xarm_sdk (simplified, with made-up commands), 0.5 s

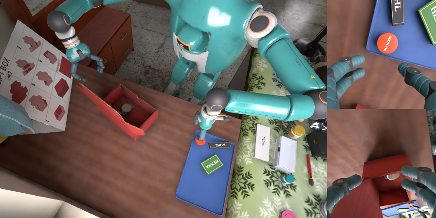R 530 -242 149, 0 37 -93, -99 15 6, 60, tips 0 -39 138, 12 38 139, -12 38 139. L 409 261 87, 2 -1 -100, 85 52 1, 52, tips 0 35 145, 12 -34 146, -12 -34 146. Base. Camera 782 309 796, -43 -27 -86, -62 78 6
right.set_servo_cartesian([529.7, -242.2, 149.4, 176.2, 21.4, -99.9])
right.set_gripper_position(402)
right.move_thumb(0.0, -38.9, 137.7)
right.move_index(11.5, 37.7, 139.0)
right.move_middle(-11.5, 38.0, 139.1)
left.set_servo_cartesian([409.1, 261.3, 86.6, 179.4, 0.9, 121.3])
left.set_gripper_position(354)
left.move_thumb(0.0, 35.4, 145.3)
left.move_index(11.5, -34.1, 146.5)
left.move_middle(-11.5, -34.3, 146.2)
base.move(0.0, 0.0, 0.0)

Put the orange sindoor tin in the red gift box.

right.set_servo_cartesian([529.7, -242.3, 149.4, 176.2, 21.4, -99.9])
right.set_gripper_position(404)
right.move_thumb(0.0, -39.6, 137.5)
right.move_index(11.5, 37.9, 138.9)
right.move_middle(-11.5, 38.1, 139.1)
left.set_servo_cartesian([409.5, 291.6, 46.6, 179.0, 0.4, 105.7])
left.set_gripper_position(357)
left.move_thumb(0.0, 35.7, 145.3)
left.move_index(11.5, -34.7, 146.5)
left.move_middle(-11.5, -34.9, 146.3)
base.move(0.0, -0.2, 0.0)
